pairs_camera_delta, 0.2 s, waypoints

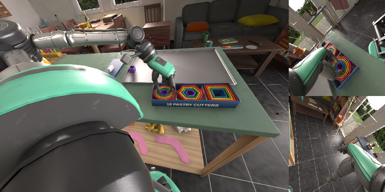R 462 8 -116, 14 70 70, 83 -47 31, 96, tips 15 -12 123, 21 106 124, 4 106 125, -13 107 122, -28 104 102. L 82 -27 439, 14 71 69, -89 -22 41, 19, tips 15 -23 124, 15 -71 125, 7 -45 63, -10 -43 56, -22 -42 51. Base. Head 57 40. Camera 354, -14 -70 -70

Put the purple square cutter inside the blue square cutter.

R: position x=+0 y=+0 z=+0 | L: position x=+0 y=+0 z=+0 rotation rx=+0.1 ry=+0.0 rz=+0.0 grip=+1 thumb thumb_x=+0 thumb_y=+2 thumb_z=+0 index index_x=+0 index_y=+0 index_z=+0 middle middle_x=+0 middle_y=+1 middle_z=+4 ring ring_x=+0 ring_y=+2 ring_z=+2 little little_x=+1 little_y=+1 little_z=+1 | base forward=+0 left=+0 turn_left=+0.0 | head pan=-0.1 tilt=-0.1
